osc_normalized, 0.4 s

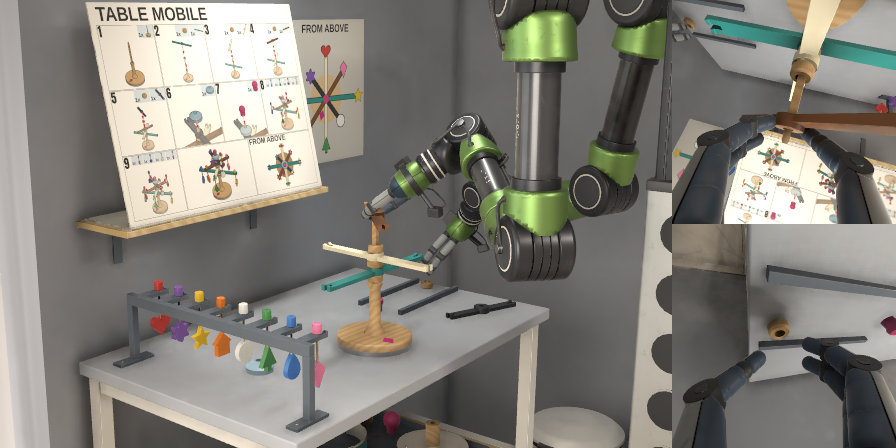R 606 -347 816, 50 31 -81, -30 94 17, 39, tips 0 -29 145, 12 28 147, -12 27 146. L 482 50 1040, 80 -18 -58, 9 98 -19, 33, tips 0 27 149, 12 -17 145, -12 -30 147. Base. Camera -534 1478 1405, 60 -77 -22, -79 -62 0

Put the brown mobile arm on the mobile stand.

[0.000, 0.000, 0.000, 0.000, 0.000, 0.000, 0.38, 0.000, 0.000, 0.000, 0.000, 0.000, 0.000, 0.000, 0.000, 0.000, -0.004, 0.003, -0.244, 0.000, 0.000, 0.000, 0.70, 0.000, 0.000, 0.000, 0.000, 0.000, 0.000, 0.000, 0.000, 0.000, 0.000, 0.000, 0.000]
